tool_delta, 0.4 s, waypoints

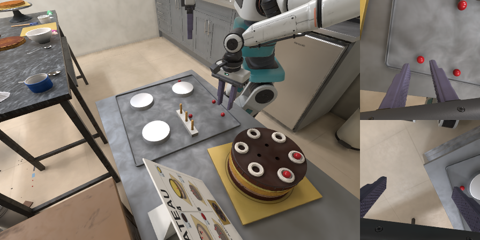R 42 327 1000, 0 100 0, -8 0 -100, 128. L 168 470 549, 1 100 0, -71 1 70, 38. Base. Camera 545, -3 71 70, 100 5 0

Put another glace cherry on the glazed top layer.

R500500500 L500501552498500500500 B500500500
